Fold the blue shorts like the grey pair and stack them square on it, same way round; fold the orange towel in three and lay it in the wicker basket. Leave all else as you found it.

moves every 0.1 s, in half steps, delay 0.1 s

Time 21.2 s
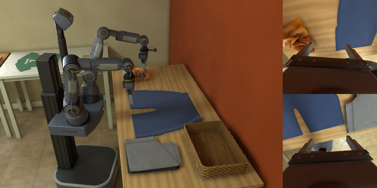C530 R481714609509600500497501400110e401645591 L501727752500600500487500401110e426649744

R488480417499494494500
R487478415499492494500
R489478415501492494500
R490480417501494494500
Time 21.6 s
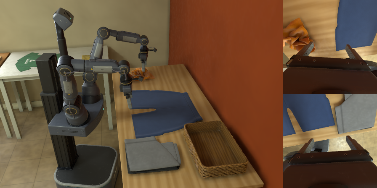C530 R479710592512599501502501400110e394645588 L501727752500600500487500401110e426649744

R489480415499494494500
R490480417499494494500
R490480417499494494500
R488480417499494494500
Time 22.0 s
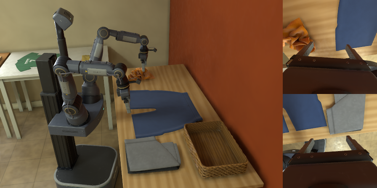C530 R477706574516599502507501400110e391645587 L501727752500600500487500401110e426649744

R489480423499494494500
R491482433499494496500
R493486448499494496500
R496490462
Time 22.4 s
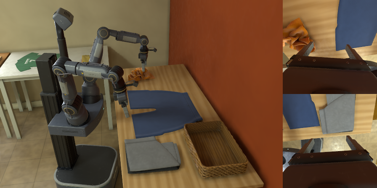C530 R476702559520598503512500401110e390645585 L501727752500600500487500401110e426649744

R496494476
R496498490
hold
hold
